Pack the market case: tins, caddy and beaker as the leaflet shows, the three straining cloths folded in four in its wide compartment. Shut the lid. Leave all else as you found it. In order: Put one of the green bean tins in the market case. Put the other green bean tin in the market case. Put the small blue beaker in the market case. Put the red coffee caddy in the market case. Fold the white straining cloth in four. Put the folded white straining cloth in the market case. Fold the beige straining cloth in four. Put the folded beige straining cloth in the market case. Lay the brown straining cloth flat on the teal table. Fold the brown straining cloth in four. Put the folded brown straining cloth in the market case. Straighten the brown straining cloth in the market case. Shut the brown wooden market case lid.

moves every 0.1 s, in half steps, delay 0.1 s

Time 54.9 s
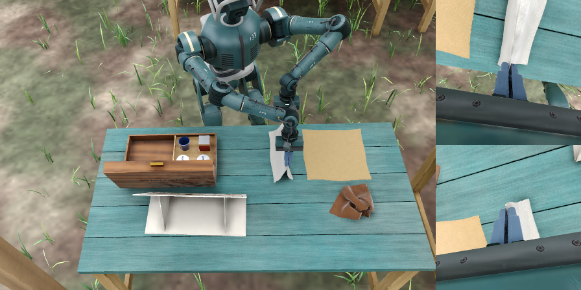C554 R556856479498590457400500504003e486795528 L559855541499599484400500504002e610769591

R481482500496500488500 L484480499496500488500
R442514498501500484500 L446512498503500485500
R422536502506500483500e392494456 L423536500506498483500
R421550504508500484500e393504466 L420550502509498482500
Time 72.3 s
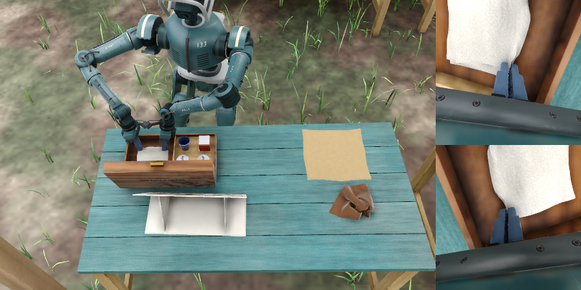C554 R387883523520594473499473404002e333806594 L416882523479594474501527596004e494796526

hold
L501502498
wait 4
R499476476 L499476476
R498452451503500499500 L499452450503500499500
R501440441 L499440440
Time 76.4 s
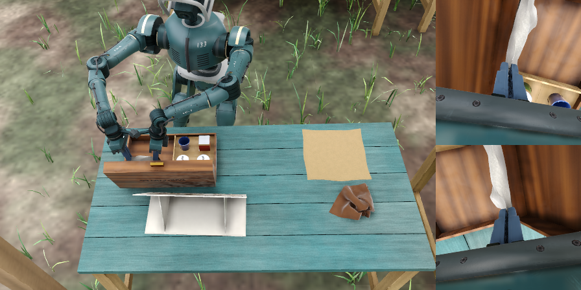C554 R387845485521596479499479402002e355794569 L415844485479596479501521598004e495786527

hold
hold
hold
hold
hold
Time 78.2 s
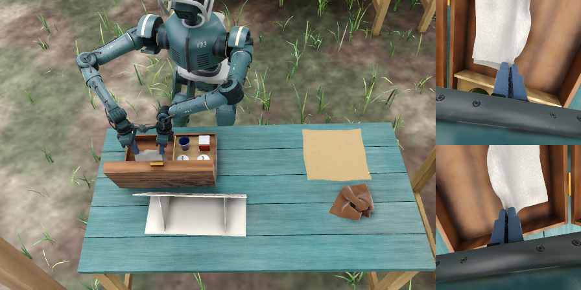C554 R387873513521595476499476403002e336803588 L416872513479595477500523597004e497792526

R500538548497500501500 L501540550497500501500
R500536540496500499500 L500536540496500499500
R501530532496500499500 L499530531496500499500
R501518517497500501500 L501518517
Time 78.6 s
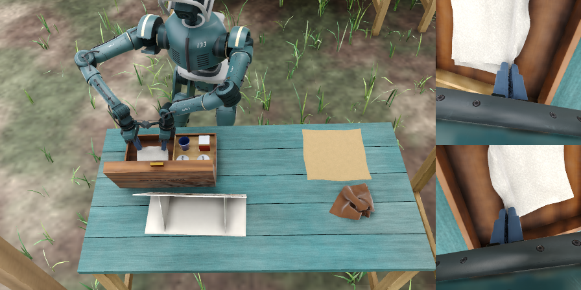C554 R387880522521594474499474403002e333805594 L416880522479594475500526597004e494795526

hold
hold
hold
R499500504503500499518 L499500502500500500516
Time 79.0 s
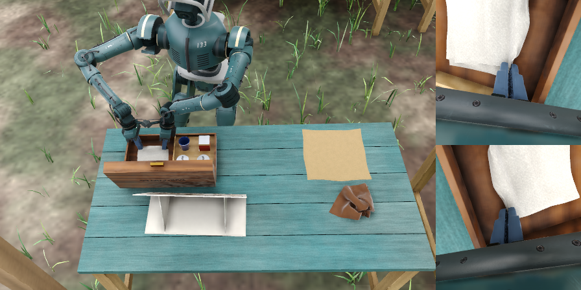C554 R388883525521594473500473404002e333806595 L416882525479594474500527596004e493796527

R499496509507500500500 L499502504
R498472511516500501500 L498500506503500499500
R498442511522502500500e506466487 L499496504506500499500e500500500
R501428503520514499500 L499484504507502500500e504484501
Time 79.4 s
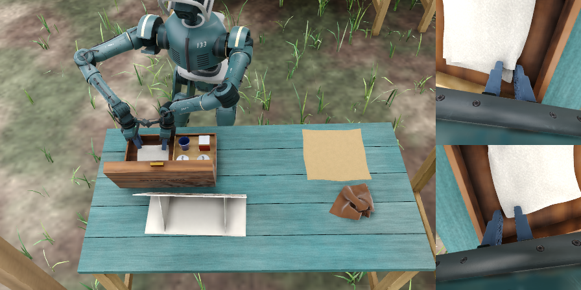C554 R387878527521596481499481402020e333805595 L415882526479595475500526597020e493796527

R501430496515530495500 L501472506512500500500e510480499
R501448491510550495500 L500464507514500500500
R499466490506562494500 L502462504513500499500
R502476489503566495500 L509462501510496499500
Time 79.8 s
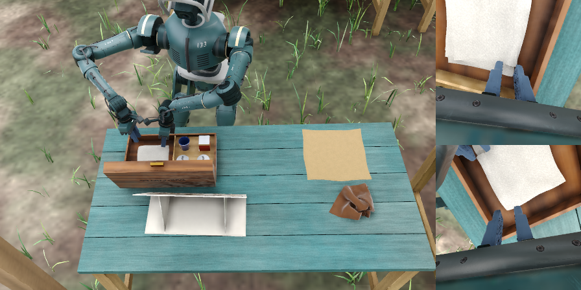C554 R387865525519597484465492407020e333798593 L416875527479597484501516599020e496792526

R499474487503568495500e500484500 L519458496508490498500
R500474488504568493500e502482497 L523456494508488498500
R500476488504568493500e507480493 L525458490509488497500
R500480488503570495500 L533464490508484495500
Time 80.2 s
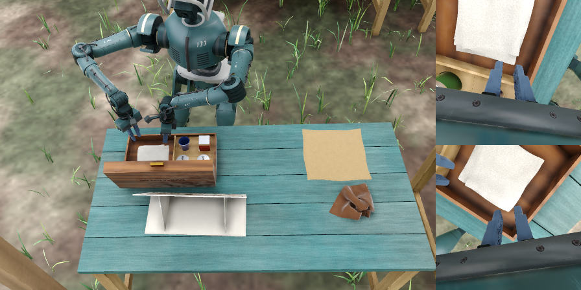C554 R387860523515597479428496431020e334795593 L420866526481598488494511599020e500788526

R503480488503570495500 L543468490506480494500
R505484489501568496500 L545470489505480496500
R503490488499568497500 L545474489506480494500e532476502
R505494489501568498500 L545478486506476494500
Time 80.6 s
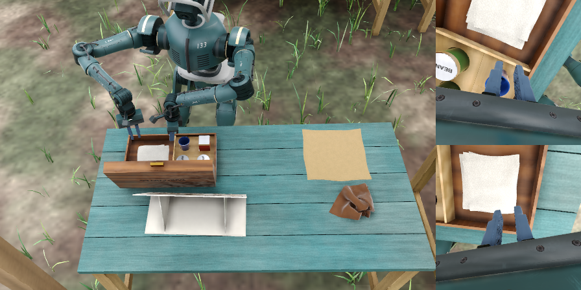C554 R388856521506597475403499475020e336792590 L429860524486599491480506598020e508785526

R504498491500570500500 L548482486507474493500
R505500492499570502500 L550486485507474493500
R507498490497568501500 L549486487505474492500
R507498490498568499500e528490468 L550492485505472492500
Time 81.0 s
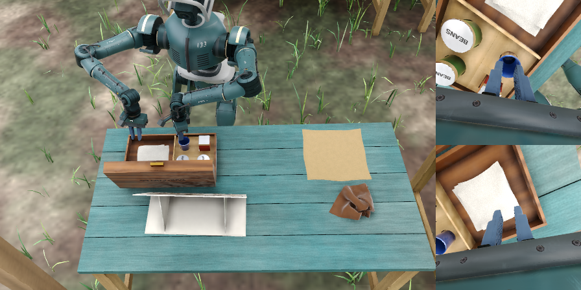C554 R389855518490596475405499533020e341790583 L441855520493600494460503592020e517781527

R507502493500570500500e532488466 L549496484507470493500
R507500493500570500500 L550498482507468493500
R509500494497564501500 L546500485507470493500
R505500496497540501500 L530500491506482494500
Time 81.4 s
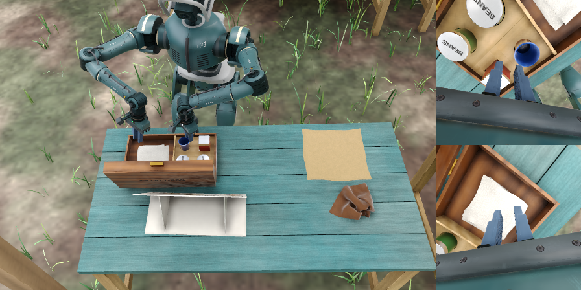C554 R391855517480596481429499571020e346788577 L450855517499600498442501581020e522780528

R501500498500514500500
hold
hold
hold
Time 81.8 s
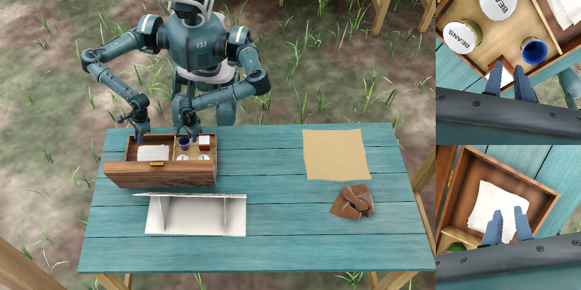C554 R391855516478596483438500579020e349789575 L453855516501600500438500579020e524781528

hold
B500501501
B501504505
B501507510
B502511515
B502514520
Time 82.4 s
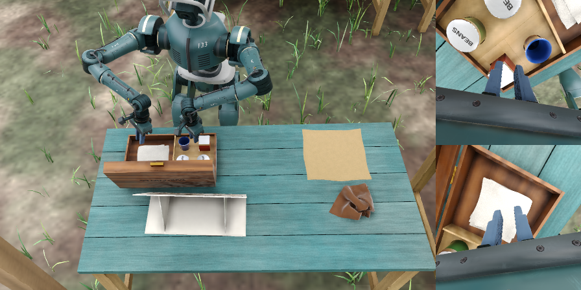C554 R394855515478596483437500578020e351789573 L455855516501600500437501578020e527781528

B503518525
B504521530
B504525534
B504527538
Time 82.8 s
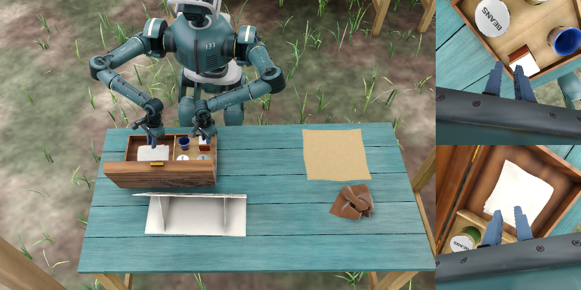C554 R409855507480596481431500573020e362789562 L471855513501600500432501573020e541781530

B504530541
B505532544
B505534547
B505536550
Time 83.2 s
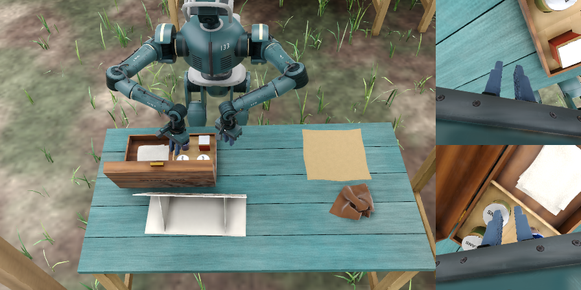C554 R437855497482596479423500564020e383789546 L497855510501600500423501564020e565781536

B505537552
B505538553
B505538554
B505539554
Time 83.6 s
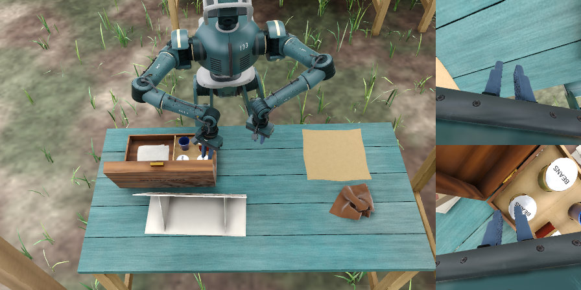C554 R473855489486596477414500551020e412789529 L530855511501600500414500551020e593781548

B505539554
B506538553
B506537552
B505536551
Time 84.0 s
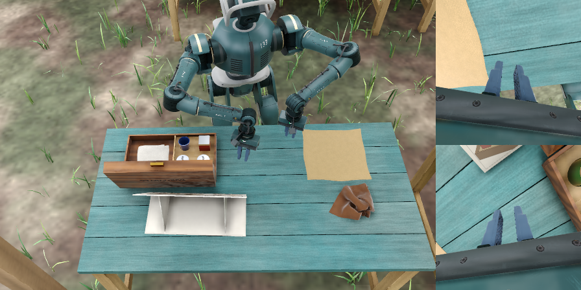C554 R512855487490596474407499536020e445789516 L565855519500600500407500536020e620781565

B504535549
B504533546
B505531542
B505528539
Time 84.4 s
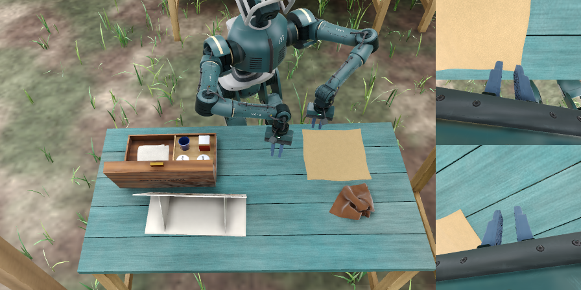C554 R547855491493596473402499522020e477789510 L594855530500600500402500522020e643781584

B504525535
B503522531
B503519527
B503516523
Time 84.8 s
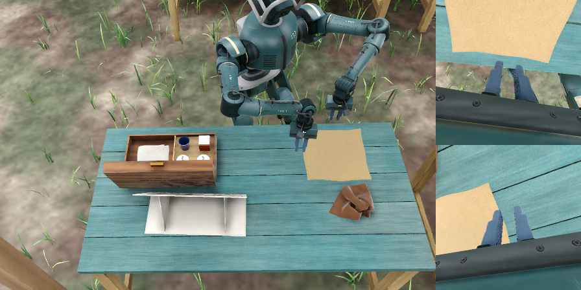C554 R572855497496596473401499511020e500789508 L615855541500600500401500511020e657781600

B502512517
B501509512
B501505507
hold
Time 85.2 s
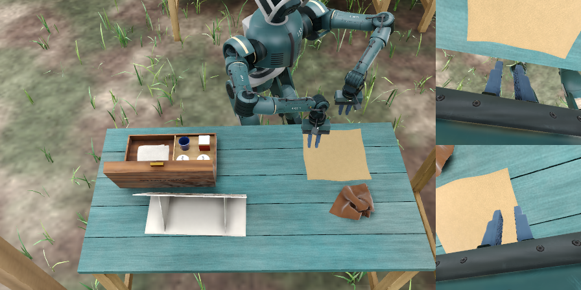C554 R584855501498596472400499506020e512789508 L625855547500600500400500506020e663781609

hold
hold
hold
hold
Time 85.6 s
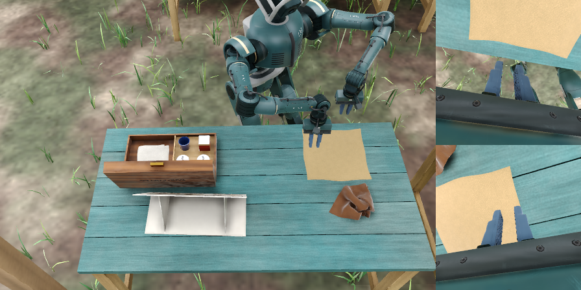C554 R585855501498596472400500505020e513789508 L625855548501600500400501505020e664781609

hold
hold
R524510478 L493512500
R549520453 L484526502
R563526448 L483532501500498500500
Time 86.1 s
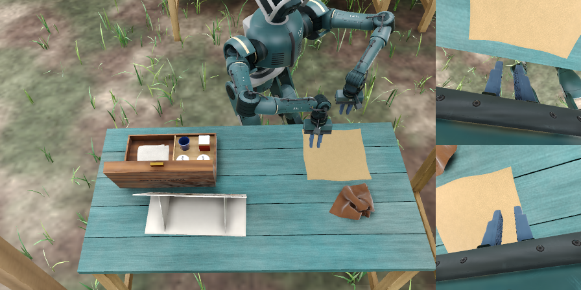C554 R588856498498596473400500505020e518791509 L624856548501600500400501505020e663782608

R564526453500498500500 L484530499499498502500
R568524461 L482524491
R575524470 L479520481
R578526479e577522531 L480518475
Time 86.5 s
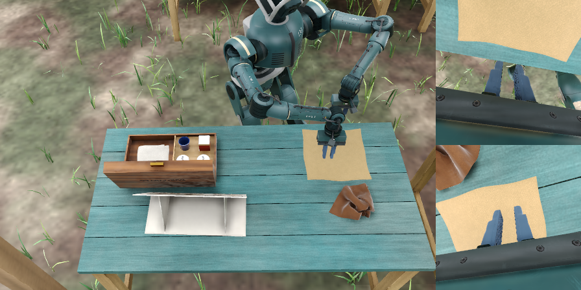C554 R603862488498596473400499505020e533797512 L620862547500600500400500504020e662785604

R575524484e579520537 L481516478
R546514492 L487510487
R516504498
hold
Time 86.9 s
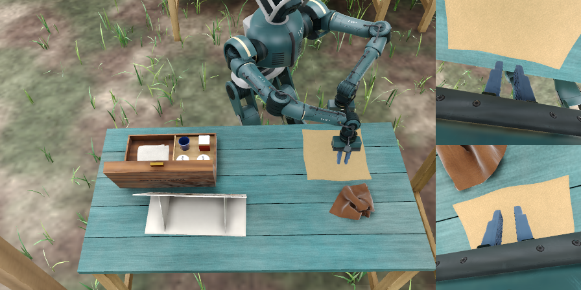C554 R615866486498596473400499504020e544800517 L617865543500600500400500504020e659786600

hold
L501498498500498500500
hold
R500522488501498498516 L499524497500500500516
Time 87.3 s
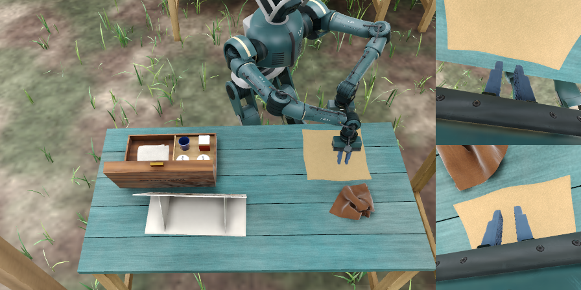C554 R615866486498596472400500504020e544800517 L617865543500600500400500504020e659786600

R500562471 L501566496
R501584465 L501588496e492540483
R501578472 L502578497500498500500
R501558484 L499556497
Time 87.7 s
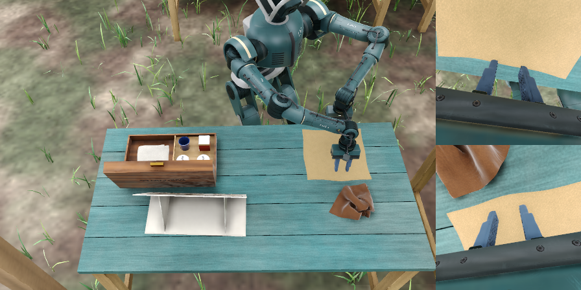C554 R615877481499596473400500503036e546807519 L617877542500600500400500504036e658792598

R499542494 L499542502
R500526500 L500526500
R500512500 L500510500
R500510500
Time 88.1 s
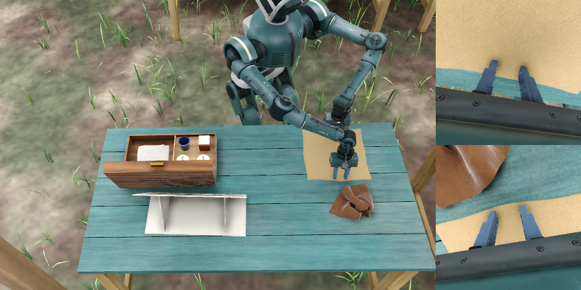C554 R615885478499596472400500503036e549813521 L617886542500600500400500503036e657798596

hold
hold
R500510500501500498490 L500504500500500500490
R500510500501500498490 L500504500500500500490
R500510500500500500490 L500504500500500500490
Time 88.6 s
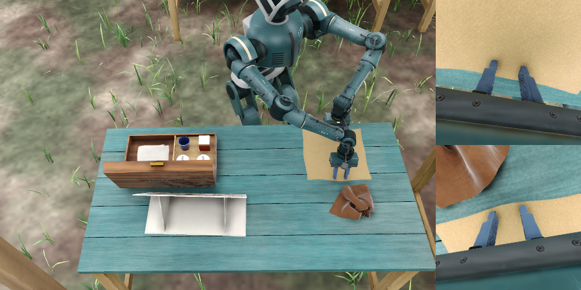C554 R615885478499596472400500503033e549813521 L617886542500600500400500503033e657798596

R502510501500500500490 L500504500500500500490
R502510501500500500490 L500504500500500500490
R500510500501500498491 L501504498500502500492
hold
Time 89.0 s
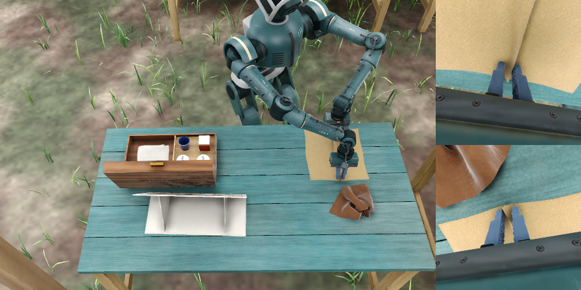C554 R615885478500596472400501503010e548813521 L617886542500600500400500503010e657798596

R497510501502500501500
L502504501
hold
hold
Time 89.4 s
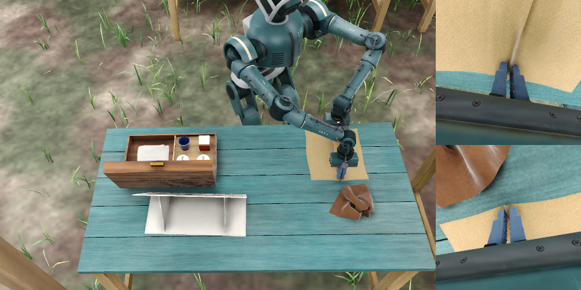C554 R615885478500596472400501503007e548813521 L617886542500600499400500503007e657798596

R500510500500500500505 L502504501501500498505
R500510500500500500495 L502504501501500498495
R497508501 L500502500
R497504501502502501494 L500500500
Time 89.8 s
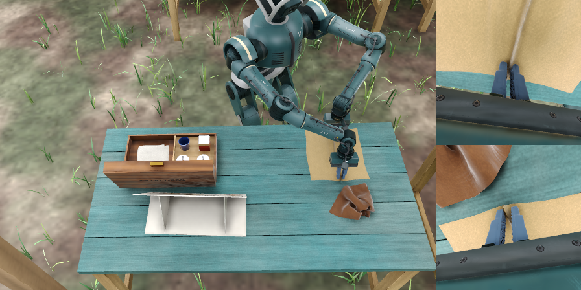C554 R615885478500596472400501503008e548813521 L617886542501600500400501503007e657798596

R500504500 L501498498
hold
hold
L500500500
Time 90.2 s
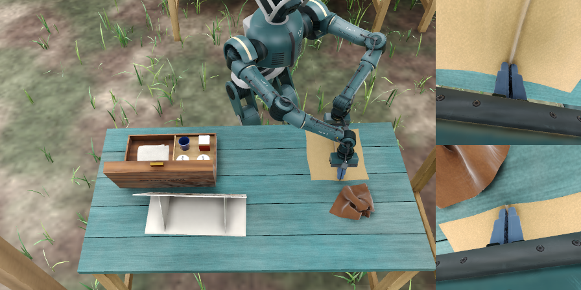C554 R615885478500596473400501504003e548813521 L617886542501600500400501503002e657798596

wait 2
R519464500494500501500 L520460499494500501500
R539424499487500501500e526458515 L540420497489500502500
R548400500484500499500e535446520 L549402498484500502500e535444556
R545404501484500502500 L544406498484500502500e531448556
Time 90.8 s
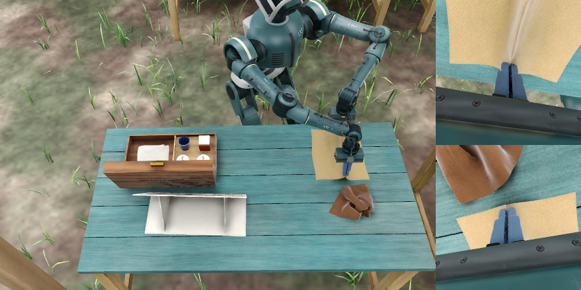C554 R620875478499594467400501503003e551809523 L623874541500600494400500503002e661793601

R544406498486500500500 L543406497487500501500e526454555
R542410498486500500500 L540410497487500501500e521462552
R516428501488500497500 L518426498489500498500
R484454502494500491500 L488452500494500491500
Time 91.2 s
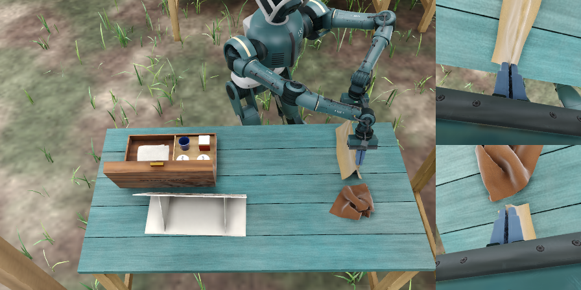C554 R629853479500590456400501503003e559797529 L631853541500598483400500504002e667781614

R449494498500500486500 L451492499500500486500
R429528499504500483500 L428528501505500484500
R421548504508498484500 L421548504508498484500
R423554505510498485500e395510453 L424554503508498484500e439502422
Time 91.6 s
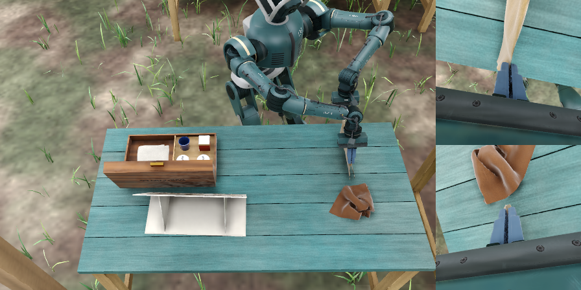C554 R618855479509590457401511503003e543794517 L620855541509598484401510504002e662778607

R430558505511498483500e406514465 L430558502508498484500
R438560503511498483500 L438560503508498484500
R444562502511498483500 L444562502511498483500
R444562502511498483500 L444562502511498483500
